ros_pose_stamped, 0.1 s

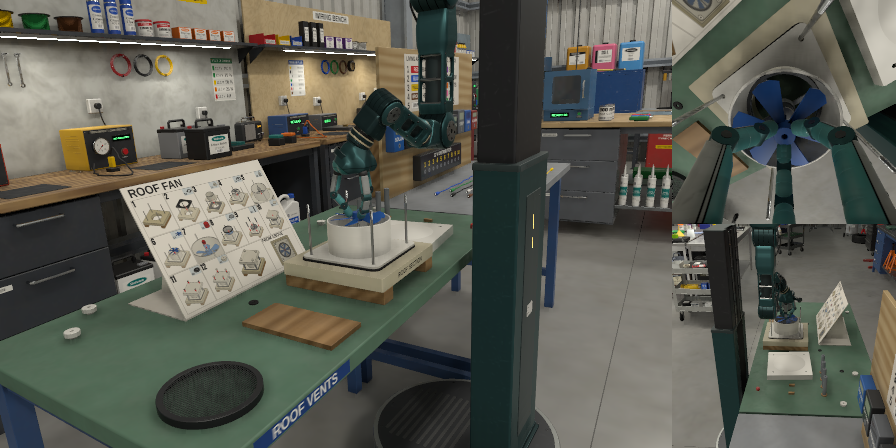R 141 289 961, 0 0 -100, -87 -50 0, 19, tips 0 -17 151, 16 9 151, -16 9 151. Base. Camera -502 1217 1233, 59 -77 -26, -80 -59 -6
pose: {position: {x: 0.1407, y: 0.2889, z: 0.9612}, orientation: {x: 0.866, y: -0.499, z: -0.002, w: 0.001}}
gripper: {position: 0.0195}
thumb: {thumb_x: 0.0000, thumb_y: -0.0172, thumb_z: 0.1514}
index: {index_x: 0.0160, index_y: 0.0092, index_z: 0.1512}
middle: {middle_x: -0.0160, middle_y: 0.0092, middle_z: 0.1515}
base: {forward: 0.0000, left: 0.0000, turn_left: 0.000}

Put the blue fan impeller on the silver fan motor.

pose: {position: {x: 0.1407, y: 0.2890, z: 0.9551}, orientation: {x: 0.866, y: -0.499, z: -0.004, w: 0.000}}
gripper: {position: 0.0046}
thumb: {thumb_x: 0.0000, thumb_y: -0.0026, thumb_z: 0.1437}
index: {index_x: -0.0029, index_y: -0.0017, index_z: 0.1403}
middle: {middle_x: 0.0030, middle_y: -0.0028, middle_z: 0.1394}
